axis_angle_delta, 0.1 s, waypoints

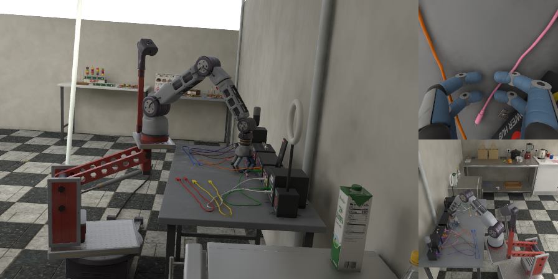R 684 -450 797, 0 0 -100, 98 21 0, 19, tips 18 -18 130, 18 17 130, -18 17 130, -18 -18 130. Base. Camera -95 -2401 1420, 28 94 -21, 96 -27 7

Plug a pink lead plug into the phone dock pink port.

position: 0.0 0.1 -0.1; rotation: 0.02 0.02 -1.00 1.9; gripper: 1.9; thumb: 0.0 0.0 0.0; index: 0.0 -0.1 0.1; middle: 0.0 0.1 0.1; ring: 0.0 0.1 0.1
base: 0.0 0.0 0.0
